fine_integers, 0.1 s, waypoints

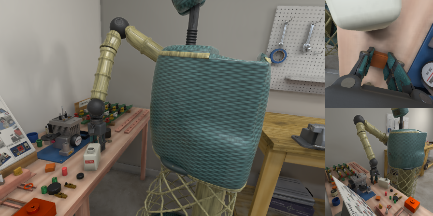R 474 108 20, 0 -1 -100, 99 13 0, 35. Base. Camera -151 749 529, 36 -88 -29, -91 -40 7
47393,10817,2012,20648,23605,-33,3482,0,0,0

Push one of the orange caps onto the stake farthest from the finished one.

48336,9663,7866,20554,23651,-59,2034,5,0,6
